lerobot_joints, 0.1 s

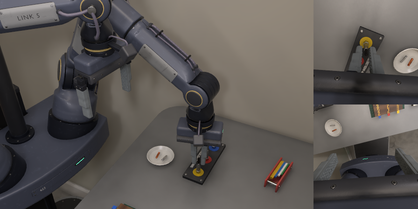R joints -57 29 -15 72 -7 94 44, 375 41 304, 0 0 -100, 0 -100 0, 110. L joints -34 42 -45 89 10 57 108, 511 207 64, 0 0 -100, -90 -44 0, 13. Torso joints 478. Camera 899 -397 782, -53 60 -60, 77 63 -4
{"right_j1.pos": -57.2, "right_j2.pos": 28.7, "right_j3.pos": -14.7, "right_j4.pos": 71.8, "right_j5.pos": -7.5, "right_j6.pos": 94.3, "right_j7.pos": 43.7, "right_grip.pos": 100, "left_j1.pos": -33.5, "left_j2.pos": 42.4, "left_j3.pos": -45.1, "left_j4.pos": 89.5, "left_j5.pos": 9.8, "left_j6.pos": 57.2, "left_j7.pos": 107.9, "left_grip.pos": 12, "t1.pos": 478.5}

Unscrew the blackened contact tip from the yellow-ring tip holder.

{"right_j1.pos": -57.2, "right_j2.pos": 28.7, "right_j3.pos": -14.7, "right_j4.pos": 71.7, "right_j5.pos": -7.5, "right_j6.pos": 94.3, "right_j7.pos": 43.7, "right_grip.pos": 100, "left_j1.pos": -29.3, "left_j2.pos": 39.8, "left_j3.pos": -37.9, "left_j4.pos": 89.6, "left_j5.pos": 3.6, "left_j6.pos": 56.7, "left_j7.pos": 84.6, "left_grip.pos": 12, "t1.pos": 478.5}
